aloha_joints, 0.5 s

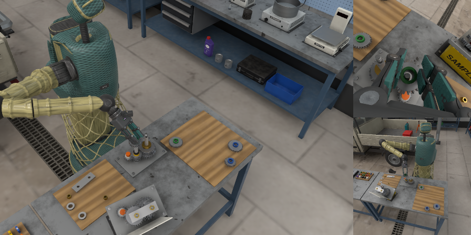R joints 126 51 64 129 -113 -53 67, 700 -104 207, 65 28 -71, 39 -92 0, 32. Torso joints 574. Base. Camera 1598 -658 1455, -51 47 -72, 64 77 5
[2.191, 0.889, 1.114, 2.260, -1.972, -0.929, 1.161, 0.29, 0.574, 0.000, 0.000, 0.000]

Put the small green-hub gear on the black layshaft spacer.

[2.134, 0.887, 1.087, 2.278, -2.079, -0.914, 1.221, 0.18, 0.573, 0.000, 0.000, 0.000]
